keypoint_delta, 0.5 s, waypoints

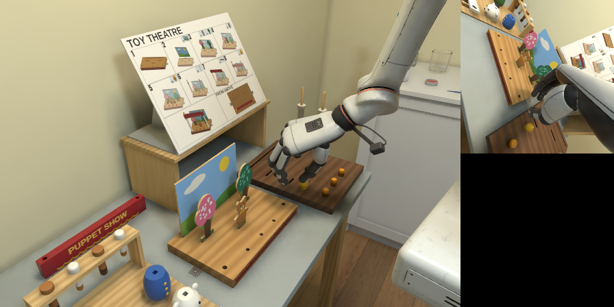R 156 533 786, -11 96 26, -99 -10 -4, 28, tips 21 42 176, 33 91 178, 9 91 178, -14 57 94, -30 56 85. Base. Camera 610, -1 50 86, 100 2 0

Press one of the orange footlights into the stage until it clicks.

R578514539508507467502510447t500500500i500500500m500500500r500500500l500500499 B500500500
